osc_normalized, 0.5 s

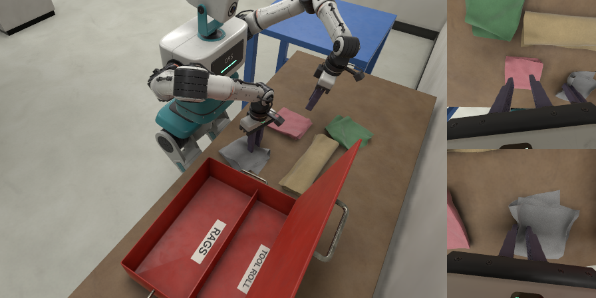R 351 -111 15, -1 -2 -100, -28 -96 2, 21. L 461 98 148, -21 0 -98, 19 -98 -4, 39. Base. Camera 704 -803 904, -38 53 -76, 81 59 1

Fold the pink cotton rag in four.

[-0.015, -0.064, 0.002, 0.000, 0.002, 0.002, 0.91, 0.000, 0.000, 0.000, 0.000, 0.000, 0.000, 0.40, 0.000, 0.000, 0.000]
